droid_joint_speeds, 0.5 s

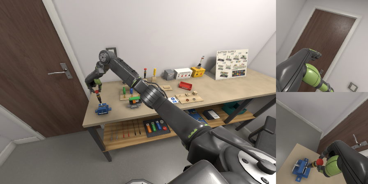R joints 77 3 -39 53 67 -86 -33, 611 16 1036, 1 1 -100, 34 94 1, 8, tips 11 29 125, 17 60 126, 7 45 69, -10 41 62, -21 41 56. L joints 42 72 10 142 49 -69 113, 412 274 1334, 78 -61 -16, -62 -68 -40, 96, tips 15 12 123, 21 -106 124, 4 -106 125, -13 -107 122, -28 -104 102. Torso joints 408. Base. Head -25 39. Camera 100 -33 1388, 70 -32 -63, -42 -91 0

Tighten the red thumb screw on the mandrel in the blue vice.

[0.00, 0.00, 0.00, 0.00, 0.00, 0.00, 0.00, 0.85, -0.027, -0.045, 0.012, 0.011, 0.045, 0.014, 0.000, 0.000, 0.000, 0.000, 0.000, 0.000, 0.000, 0.000, 0.000, -0.01, 0.00, 0.01, 0.00, 0.00, 0.00, 0.00, 0.00, 0.000, 0.000, 0.000, 0.000, 0.000, 0.000, 0.000, 0.000, 0.000, 0.000, 0.000, 0.000, 0.000, 0.000, 0.000, 0.000, 0.000, 0.000, 0.000, 0.00, 0.00]
